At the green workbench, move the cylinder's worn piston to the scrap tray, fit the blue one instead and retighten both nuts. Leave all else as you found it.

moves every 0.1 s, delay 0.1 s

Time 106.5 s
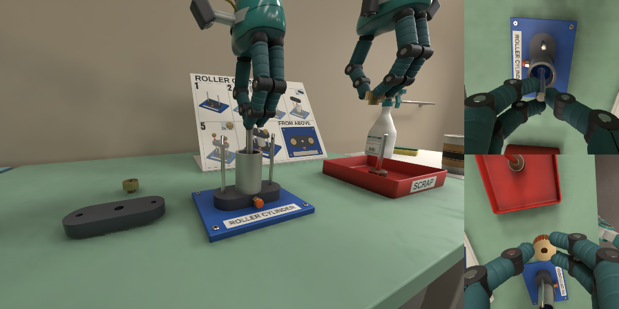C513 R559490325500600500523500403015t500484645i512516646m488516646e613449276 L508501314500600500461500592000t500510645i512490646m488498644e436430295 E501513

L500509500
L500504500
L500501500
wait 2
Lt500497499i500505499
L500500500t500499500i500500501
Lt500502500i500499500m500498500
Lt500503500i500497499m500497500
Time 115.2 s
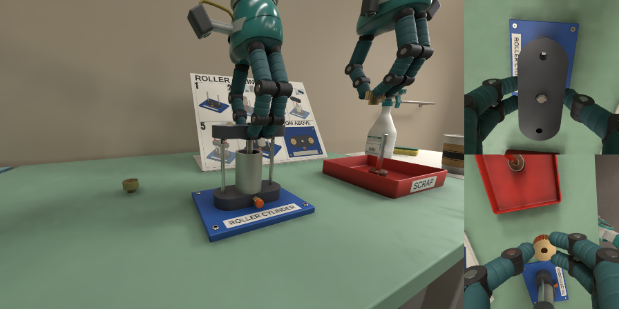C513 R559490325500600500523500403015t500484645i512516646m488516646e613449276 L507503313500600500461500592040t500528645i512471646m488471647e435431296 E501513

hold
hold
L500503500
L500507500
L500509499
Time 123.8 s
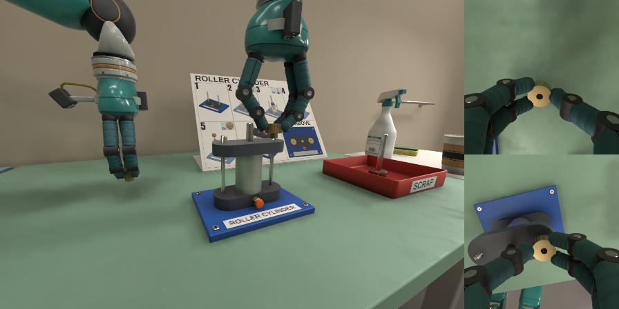C513 R515503317501600500598499522016t500483645i512516646m488517646e584433289 L453520325500600500455500589014t500516645i512485646m488485646e393441283 E501513

R502496500500483500500t500498500i500503500m500503500 L498459483500481500500
R501496500500466500500e502502500 L498458475500482500500
R501498500500451500500m500501500e501505502 L497460469500482500500
R500499500500444500500 L496464465499482501500
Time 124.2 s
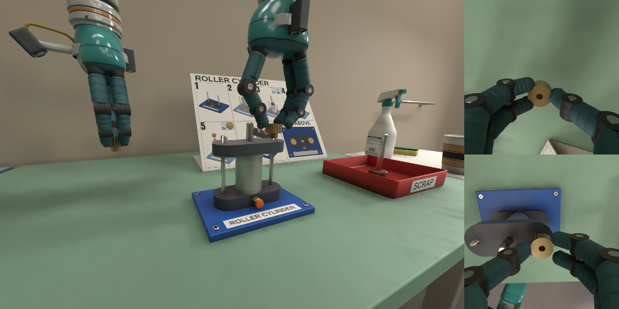C513 R516501317500600500582500557022t500480645i512519646m488520646e585434289 L452503317500600500432500573014t500516644i512485646m488485646e388434275 E501513

R500500500500443500500m500499500 L496469464499482501500
R500501500500443499500t500499500i500501500m500499500e501508503 L497478469499482500500
R500500500500443499500m500501500 L498484477500483500500e494492485
R500500500500443500500t500499500m500501500 L499492488499490500500e498493492
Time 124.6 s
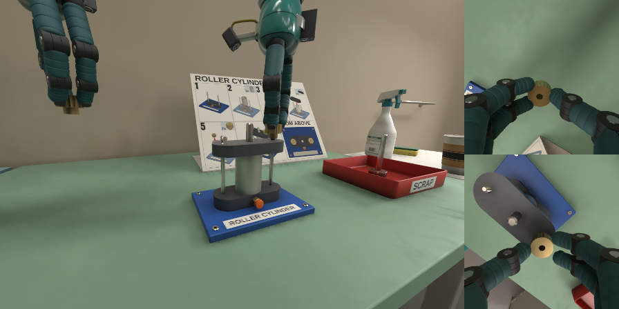C513 R516501317501600500512500599022t500480645i512519646m488519646e585438291 L450491303500600500415500552014t500516644i512485646m488485646e384429267 E501513

R501500500500443500500t500499500i500501500 L500497497499497500500
R501500500500443500500 L500501500
R500501500500443500500t500499500m500501500
R500500500500443500500e502508502 L500500500500500500500
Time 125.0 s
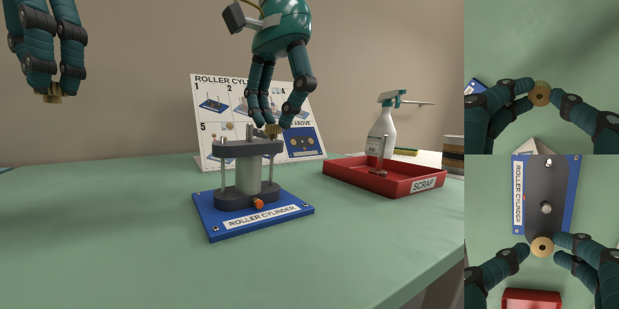C513 R516501317500600500441500581024t500479645i512520646m488520646e586442292 L450490301500600500412500547014t500516644i512485646m488485646e384429266 E501513

R500500500500443499500
R500500500501443499500 Lt500482492i500513495m500518492
R500500500500443500500i500501500e501508502
R500500500500442500500
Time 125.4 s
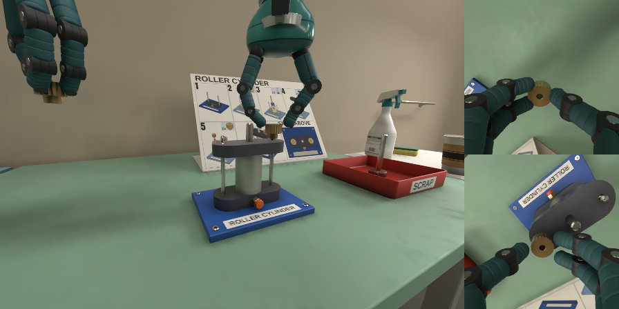C513 R516501317500600500400500509025t500478645i512520646m488521646e587446293 L450490301500600500412500547014t500516645i512485646m488485646e384429266 E501513

R500500501500442500500e500507502
R500501500500443499500
R499500500500443500500
R499500500500443500500e500504501
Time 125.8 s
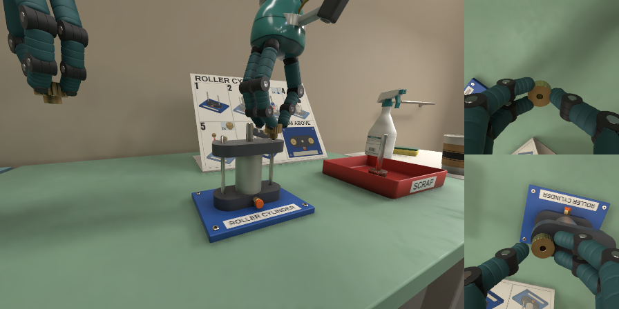C513 R516501317500600500436500423025t500478645i512521646m488521646e587450294 L450490301500600500412500547014t500516645i512485646m488485646e384429266 E501513

R501500500501443500500
R500499500501443500500
R500501500500443499500
R500503500500443499500e499507502
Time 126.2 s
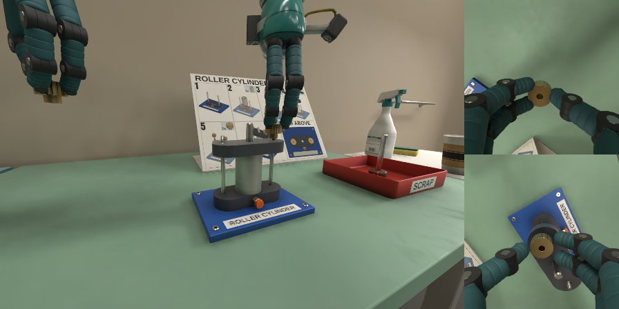C513 R516501317500600500505500400025t500478645i512521646m488521646e587452294 L450490301500600500412500547014t500516645i512485646m488485646e384429266 E501513

R499505500500447500500
R500504500500466500500
hold
hold
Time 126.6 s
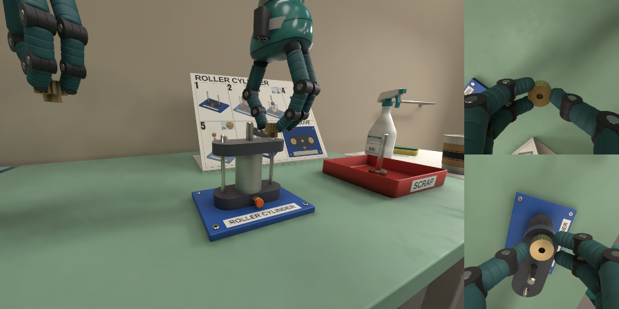C513 R516502317500600500570500429025t500478645i512521646m488521646e586455295 L450489301500600500412500547014t500516645i512485646m488485646e384429266 E501513

hold
Rt500504500i500496500m500496500
hold
Rt500504500i500496500
Rt500499500i500496500m500496500
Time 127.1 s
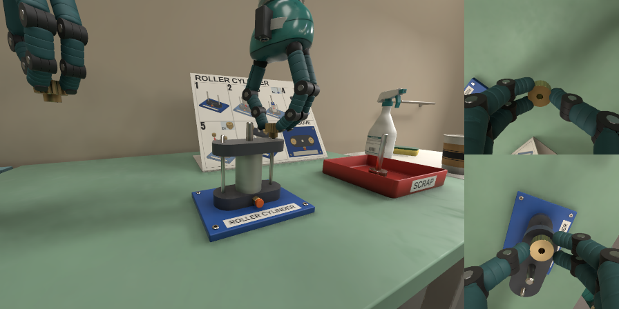C513 R516502317500600500570500429021t500480645i512518646m488518646e586455295 L450489301500600500412500547014t500516645i512485646m488485646e384429266 E501513

Rt500505498i500497499m500498499
Rt500514495i500492497m500492497
Rt500516494i500492497m500491497
Rt500515494i500492497m500491497
R501500500500513500500t500516493i500490496m500489496
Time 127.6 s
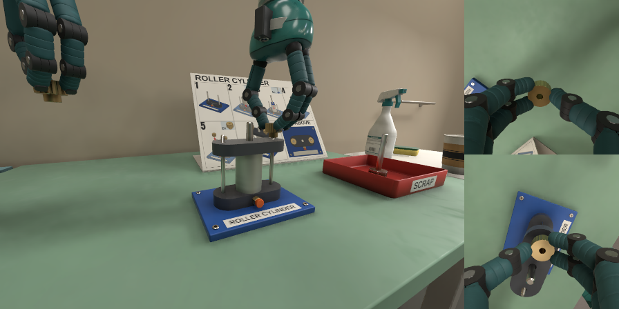C513 R516502317500600500570500429016t500482645i512515645m488516645e586455295 L450489301500600500412500547014t500516645i512485646m488485646e384429266 E501513

R501500500500536500500t500518492i500488495m500488495e502494498
R501499500500553500500t500519491m500487495
R501500500500558500500t500520491i500487495m500486495
R500500500500559501500e501493498
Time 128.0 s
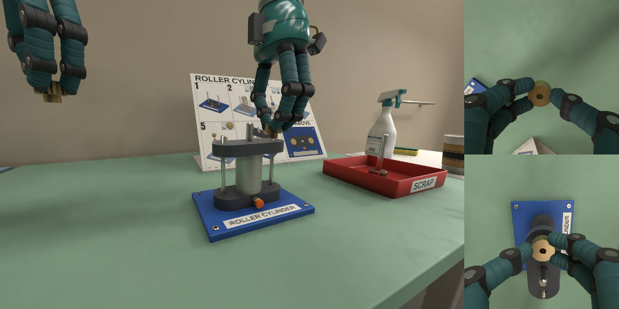C513 R516503317500600500531500405015t500483645i512514645m488515645e586454295 L450490301500600500412500547014t500516645i512485646m488485646e384429266 E501513

R500499499500559501500
R500499499500559500500
R500500500500559500500e500491498
R500500500500559501500
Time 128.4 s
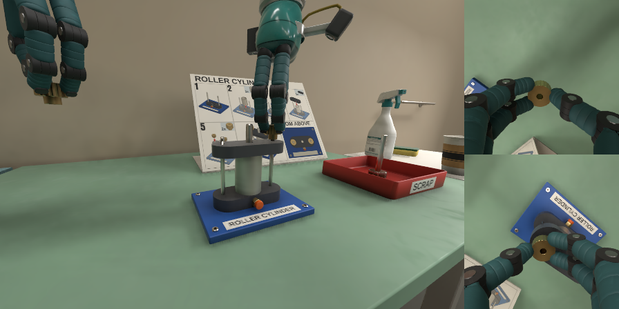C513 R516503317500600500438500422014t500483644i512514645m488516646e587450294 L450490301500600500412500547014t500516645i512485646m488485646e384429266 E501513

R499499500500559501500
R499499500500559500500e499491498
R499500500500559500500
R499500501500559501500
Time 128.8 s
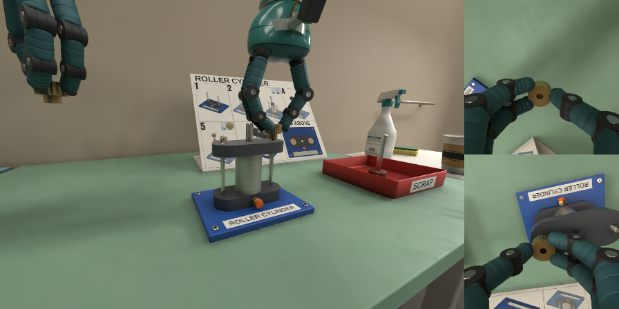C513 R516503317501600500400501498014t500483644i512514645m488515646e587447293 L450490301500600500412500547014t500516645i512485646m488485646e384429266 E501513

R499499501500558501500e500493498
R500499501500559501500
R500500501500559501500e499491498
R500500502500559500500
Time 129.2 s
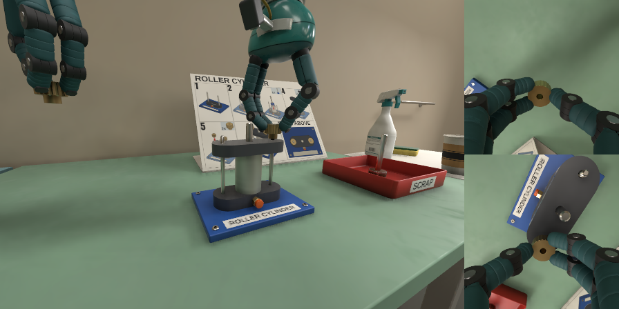C513 R516503317500600500435500576014t500483644i512514645m488515646e587444292 L450490301500600500412500547014t500516645i512485646m488485646e384429266 E501513

R500500502500559500500e498490497
R500500502500559501500
R500500502500559501500e498488496
R501500502500559500500
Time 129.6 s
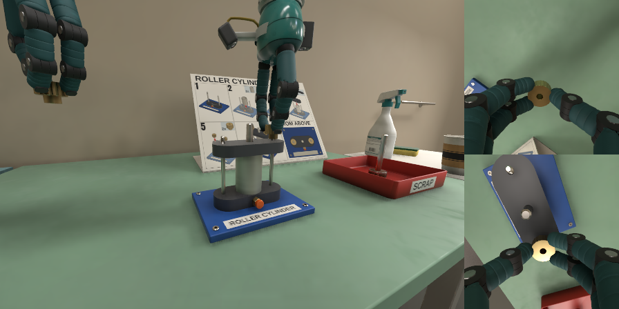C513 R516503317500600500516500599014t500483644i512514645m488515646e586439291 L450490301500600500412500547014t500516645i512485646m488485646e384429266 E501513

R501500501500559500500
R501500501500559501500
R501500501500559501500e498489496
R501500501499546500500
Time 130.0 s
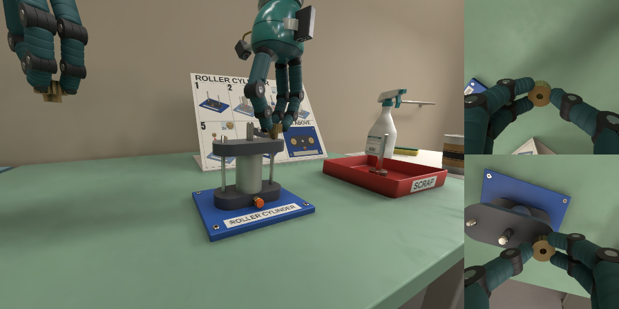C513 R516503317500600500580500560014t500483644i512514645m488515646e585437290 L450489301500600500412500547014t500516645i512485646m488485646e384429266 E501513

R501500500500523500500
R501500500500506500500t500519492m500485494
Rt500513495i500492497m500489496
Rt500515494i500491497m500488496
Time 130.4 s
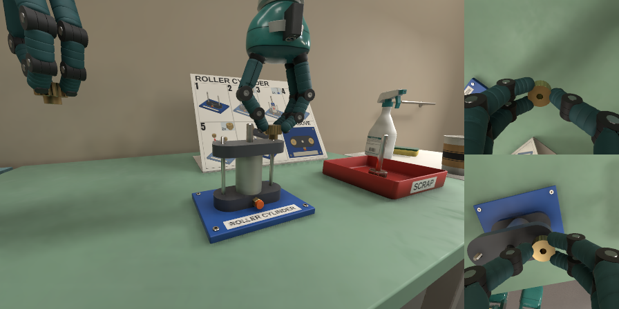C513 R516503317500600500598500522014t500483645i512514645m488515646e584434289 L450490301500600500412500547014t500516645i512485646m488485646e384429266 E501513

R501499500t500508497i500495498m500494498
Rt500501500i500499500m500499500
R501498500500496500500t500499500i500501500m500501500
R501497500500489500500t500498500i500503500m500503500
R500497500500475500500t500499499
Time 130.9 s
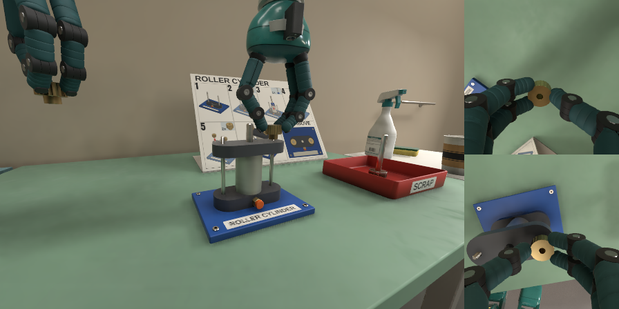C513 R516503317500600500597500524018t500480646i512515646m488516646e585434289 L450490301500600500412500547014t500516645i512485646m488485646e384429266 E501513

R500497500501457500500
R500499500501446500500e503507502
R500500499500444499500i500502500m500501500
R500500499500443499500m500501500
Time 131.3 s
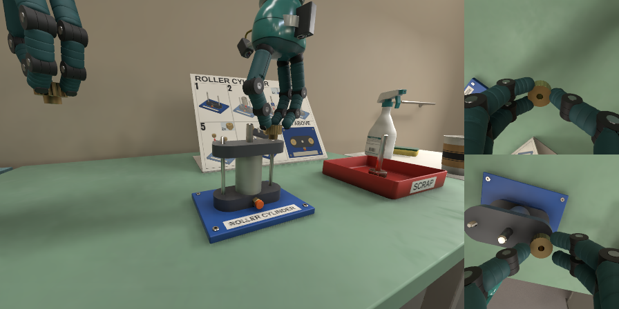C513 R516502317500600500561500579021t500479645i512517645m488519646e586438290 L450490301500600500412500547014t500516645i512485646m488485646e384429266 E501513

R500501500500443499500m500501500e501509503
R500500500500443500500t500499501i500502501m500501501
R501499500500443500500i500502501m500501501
R501499500500443500500e501506502
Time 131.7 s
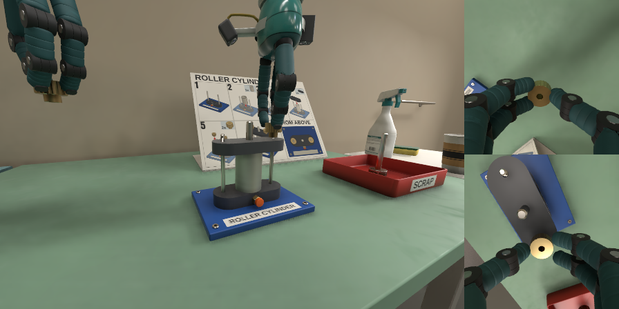C513 R516501317500600500491500600023t500479645i512519646m488520646e586440291 L450489301500600499412500547014t500516645i512485646m488485646e384429266 E501513

R500501500500443499500m500501500 Lm500519491
R499500500501442500500
R500501500500442500500
R501500501500443499500e499505502
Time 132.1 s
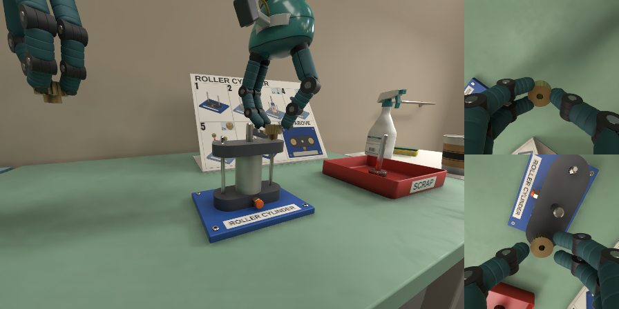C513 R516502317500600500413500549025t500478646i512520646m488521647e587446293 L450490301500600500412500547014t500516645i512485646m488485646e384429266 E501513

R500500500500443499500
R500499500501443500500
R500500500500443500500
R500501500500443499500e499506502
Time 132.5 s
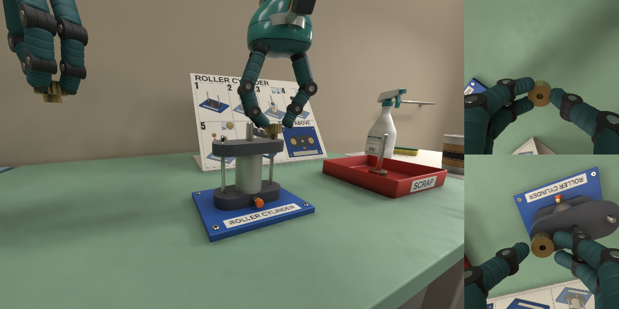C513 R516501317500600500406500467025t500478646i512520646m488521647e587449294 L450489301500600500412500547014t500516645i512485646m488485646e384429266 E501513

R499500500500443499500
R500500500501443500500
R500500500501443500500e501506501
R500500500500443500500
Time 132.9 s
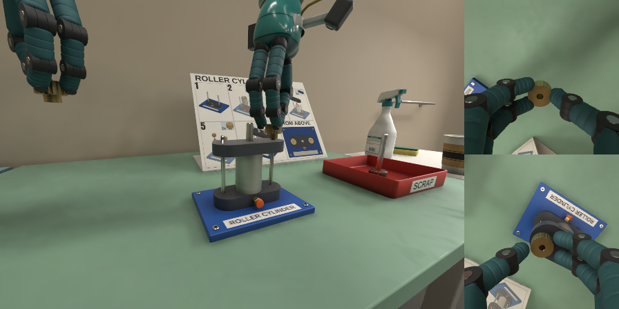C513 R516501317500600500453500411025t500478646i512520646m488521647e587451294 L450489301500600500412500547014t500516645i512485646m488485646e384429266 E501513

R500500500500443499500
R500502500500443499500e498506502
R499504500501442500500
R500505500500455500500
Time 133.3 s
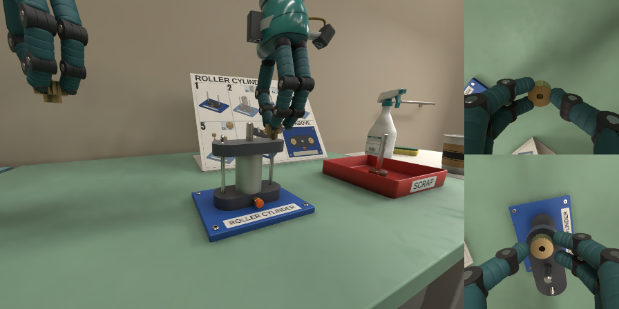C513 R516502317500600500546500411025t500478646i512520646m488521647e586455295 L450489301500600500412500547014t500516645i512485646m488485646e384429266 E501513

R500503500500478500500
hold
hold
hold
